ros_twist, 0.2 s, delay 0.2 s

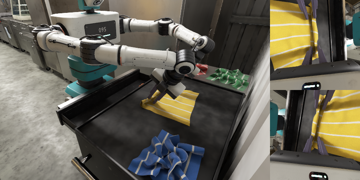R 503 -48 991, -50 18 -85, 87 4 -50, 21. L 497 96 990, -48 -23 -85, -87 -4 50, 21. Base. Camera 780 -538 1382, -52 67 -53, 79 61 0

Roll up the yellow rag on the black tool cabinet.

right_twist: {linear: {x: -0.010, y: 0.000, z: 0.039}, angular: {x: 0.03, y: -0.52, z: 0.00}}
right_gripper: {position: 0.033}
left_twist: {linear: {x: -0.008, y: 0.004, z: 0.037}, angular: {x: 0.01, y: -0.51, z: 0.00}}
left_gripper: {position: 0.033}
cmd_vel: {linear: {x: 0.000, y: 0.000}, angular: {z: 0.00}}
